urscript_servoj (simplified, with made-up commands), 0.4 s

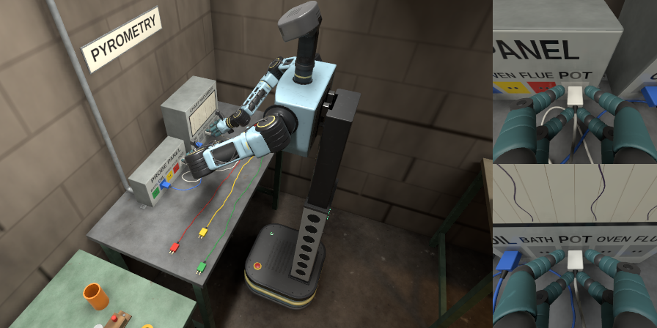R joints 58 42 -107 98 -8 -56 -163, 528 -174 929, 80 0 -60, 0 -100 0, 26, tips 19 -21 131, 19 21 131, -19 9 131, -19 -8 131. L joints 61 24 -112 90 -1 -65 -160, 528 74 929, 80 -1 -59, -1 -100 0, 26, tips 19 21 131, 19 -22 131, -19 -8 131, -19 10 131. Torso joints 869. Base. Camera -180 979 1988, 29 -65 -70, -92 -40 -1
right: servoj([1.0087, 0.7356, -1.8682, 1.7092, -0.1316, -0.9769, -2.8473])
right: rq_move(195)
right: set_thumb([0.019, -0.021, 0.131])
right: set_index([0.019, 0.021, 0.131])
right: set_middle([-0.019, 0.009, 0.131])
right: set_ring([-0.019, -0.008, 0.131])
left: servoj([1.0678, 0.4168, -1.9510, 1.5771, -0.0191, -1.1319, -2.7916])
left: rq_move(195)
left: set_thumb([0.019, 0.021, 0.131])
left: set_index([0.019, -0.022, 0.131])
left: set_middle([-0.019, -0.008, 0.131])
left: set_ring([-0.019, 0.010, 0.131])
set_torso([0.869])
set_base([0.000, 0.000, 0.0000])

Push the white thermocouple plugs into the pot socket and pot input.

right: servoj([0.9848, 0.7652, -1.8739, 1.7735, -0.2040, -1.0307, -2.8148])
right: set_middle([-0.019, 0.001, 0.127])
right: set_ring([-0.019, -0.003, 0.127])
left: servoj([1.0528, 0.4346, -1.9632, 1.6373, -0.0814, -1.1923, -2.7584])
left: set_index([0.019, -0.021, 0.131])
left: set_middle([-0.019, -0.004, 0.128])
left: set_ring([-0.019, 0.002, 0.128])
set_base([0.002, 0.000, 0.0002])
